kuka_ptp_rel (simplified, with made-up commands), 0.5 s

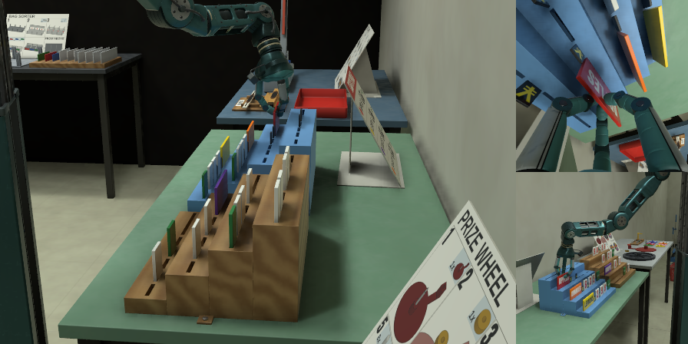R joints -26 37 53 -33 -91 -71, 566 187 165, 13 17 -98, -19 97 14, 8, tips 0 -13 152, 10 6 151, -11 6 153. Torso joints 844. Base. Camera 143 -1437 519, 21 93 -30, 97 -22 -1

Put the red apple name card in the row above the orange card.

PTP_REL {A1 -0.31, A2 1.70, A3 -5.23, A4 -0.53, A5 2.00, A6 1.70}
GRIP(10.9)
SET_thumb({thumb_x 0.0, thumb_y -5.2, thumb_z 1.8})
SET_index({index_x 9.7, index_y 5.3, index_z 5.0})
SET_middle({middle_x -6.4, middle_y 2.8, middle_z 1.9})
